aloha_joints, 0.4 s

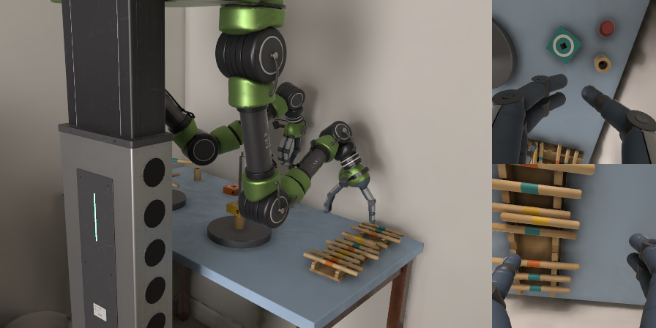R joints 7 6 114 -39 -105 -119, 477 -332 95, 0 3 -100, -12 99 3, 119, tips 0 -69 146, 12 67 147, -12 67 147. L joints -32 33 90 -18 -95 -158, 584 -50 183, -13 7 -99, 99 -2 -14, 16, tips 0 17 145, 12 -16 147, -12 -16 147. Torso joints 591. Base. Camera -769 -810 582, 79 55 -26, 58 -82 4
[-0.552, 0.575, 1.573, -0.322, -1.666, -2.752, 0.13, 0.000, 0.017, 0.145, 0.012, -0.016, 0.147, -0.012, -0.016, 0.147, 0.118, 0.098, 1.991, -0.679, -1.833, -2.074, 0.94, 0.000, -0.069, 0.146, 0.012, 0.067, 0.147, -0.012, 0.067, 0.147, 0.591, 0.000, 0.000, 0.000]

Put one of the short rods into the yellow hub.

[-0.552, 0.578, 1.565, -0.321, -1.663, -2.750, 0.12, 0.000, 0.017, 0.146, 0.012, -0.016, 0.146, -0.012, -0.016, 0.147, 0.120, 0.101, 1.984, -0.678, -1.831, -2.074, 0.95, 0.000, -0.069, 0.146, 0.012, 0.068, 0.147, -0.012, 0.068, 0.147, 0.591, -0.012, 0.034, -0.136]
